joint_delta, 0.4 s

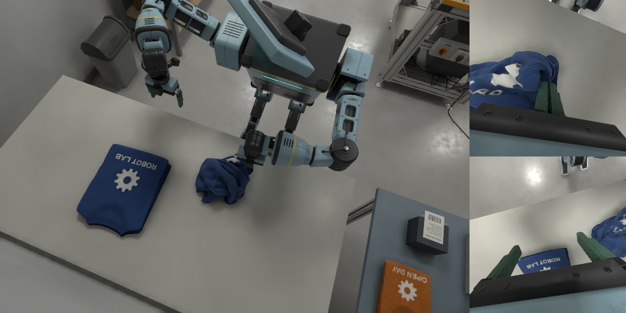R joints 19 118 23 114 119 -88 32, 406 -401 249, 0 0 -100, 0 100 0, 110. L joints 118 12 -92 95 -92 88 -91, 467 -12 64, -1 -1 -100, -10 99 -1, 3. Torso joints 365. Base. Camera 945 63 1159, -41 -12 -91, -37 93 4

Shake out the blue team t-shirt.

L544528550520530518493502 B500500500
